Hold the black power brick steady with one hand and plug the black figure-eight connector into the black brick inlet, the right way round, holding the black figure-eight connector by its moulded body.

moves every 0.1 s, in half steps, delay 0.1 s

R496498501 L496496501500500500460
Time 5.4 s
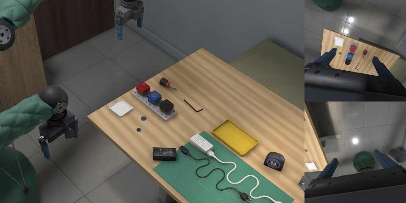C544 R432769472500600500435500424110e329730401 L485748608500600500565500576110e416708714

L499498494
L502502483500498500500
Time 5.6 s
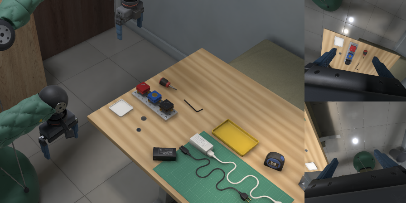C544 R432769473500600500435500424110e329730401 L485748608500600500565500576095e416708713

R498496498 L509508467500496500500e545518474
L514512452500496500500e557518463
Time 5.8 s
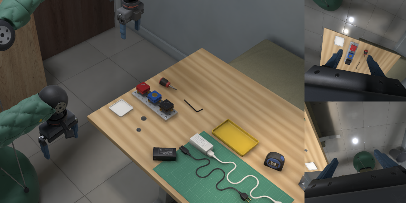C544 R432769472500600500435500424110e329730401 L486749605500600500564500577070e420709711

L518516443500494500500e560512456
L518514441500494498500
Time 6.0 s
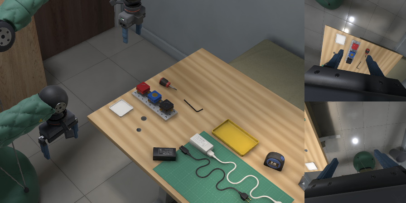C544 R433769472500600500435500424110e329730401 L489751599499600500562500578070e425710707

L517516439498494498500
L517514435498494498500
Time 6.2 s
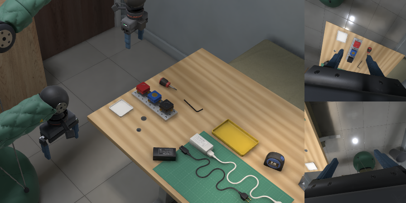C544 R433769473500600500435500424110e329730401 L491753593500600500561500580070e428706703

L521520426498492498500
R498498500 L527524418500490498500
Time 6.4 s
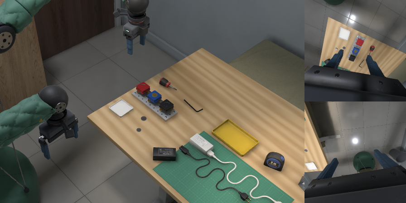C544 R432768472500600500435500424110e329729401 L493755585500600500558500581070e431700696

L531528409500490500500
L533532399498490500500
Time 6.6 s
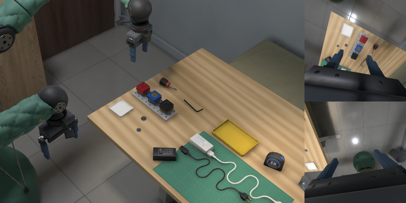C544 R432769472500600500435500424110e329730401 L497758576500600500555500583070e435692686

L534536394498488498500
R496496501 L534538394498486498500
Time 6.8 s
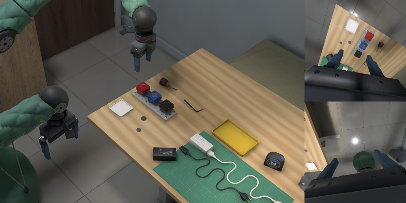C544 R433769472500600500435500424110e329730401 L501763565499600500552500585070e440687675

L533538397498486498500
L530538403498486498500
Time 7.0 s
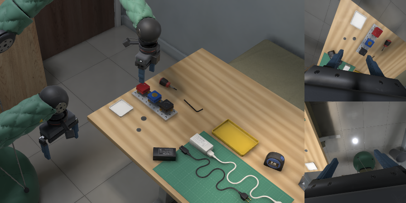C544 R433769472500600500435500424110e329729401 L505767554499600500547500588070e445683663

L529538410497486497500
L529536416497486497500
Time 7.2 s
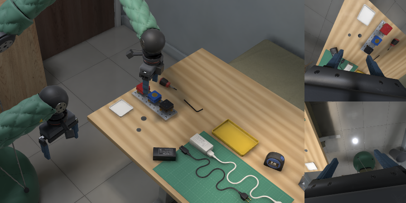C544 R433769472500600500435500424110e329729401 L508772545500600500543500590070e449682652

L528536420498488498500
L526536423498486498500
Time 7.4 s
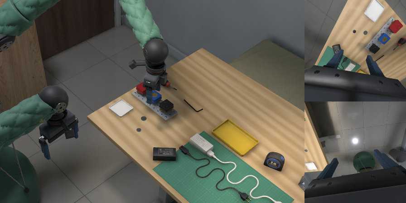C544 R432769472500600500435500424110e329729401 L512776536500600499539501592070e452681643

L523538427498486498500e541534415
L520538434498486498500e544546427
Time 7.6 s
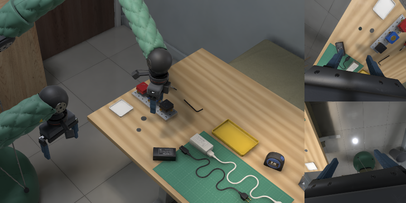C544 R432769472500600500435500424110e329729401 L514780529500600499534501594070e455683635

L520540442498486498500
L517536447498486498500
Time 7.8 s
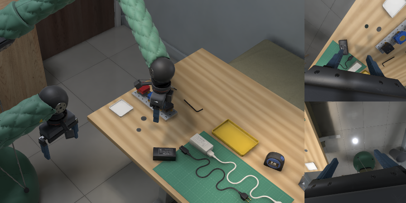C544 R433769472500600500435500424110e329729401 L517785523500600498529502596070e458687629

L514536450498486498500
L513538454500488498500
